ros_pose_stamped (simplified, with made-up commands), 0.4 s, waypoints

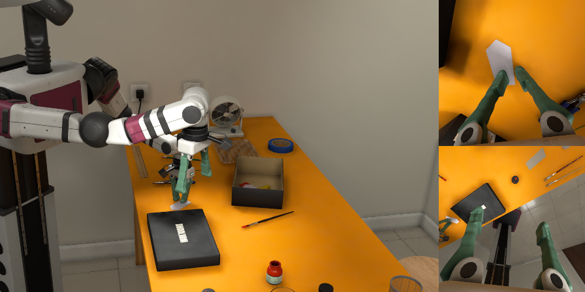R 535 49 1102, 0 0 -100, 0 -100 0, 100. L 219 428 776, 2 -9 -100, -100 -1 -2, 15. Camera 1253 -1008 1761, -48 78 -40, 85 53 3
right_pose: {position: {x: 0.5348, y: 0.0490, z: 1.1022}, orientation: {x: -1.000, y: 0.000, z: 0.000, w: 0.000}}
right_gripper: {position: 0.1000}
left_pose: {position: {x: 0.2186, y: 0.4277, z: 0.7761}, orientation: {x: 0.710, y: -0.703, z: 0.038, w: 0.024}}
left_gripper: {position: 0.0146}

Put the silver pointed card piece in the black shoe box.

right_pose: {position: {x: 0.5349, y: 0.0498, z: 1.1021}, orientation: {x: -1.000, y: 0.000, z: 0.000, w: 0.000}}
left_pose: {position: {x: 0.1766, y: 0.4143, z: 0.7718}, orientation: {x: 0.585, y: -0.811, z: 0.016, w: 0.017}}
left_gripper: {position: 0.0143}
